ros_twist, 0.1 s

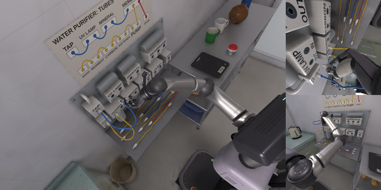R 594 123 1135, 68 74 3, -7 10 -99, 3, tips 12 28 104, 13 49 105, 6 38 53, -8 36 47. Base. Camera 211 270 1786, 43 -31 -85, -75 -65 -15

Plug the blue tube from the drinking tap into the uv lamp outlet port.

twist: {linear: {x: 0.009, y: 0.002, z: -0.001}, angular: {x: 0.00, y: -0.01, z: 0.02}}
gripper: {position: 0.000}
thumb: {thumb_x: 0.000, thumb_y: 0.000, thumb_z: 0.000}
index: {index_x: 0.000, index_y: 0.000, index_z: 0.000}
middle: {middle_x: 0.000, middle_y: 0.000, middle_z: 0.000}
ring: {ring_x: 0.000, ring_y: 0.000, ring_z: 0.000}
cmd_vel: {linear: {x: 0.000, y: 0.000}, angular: {z: 0.00}}
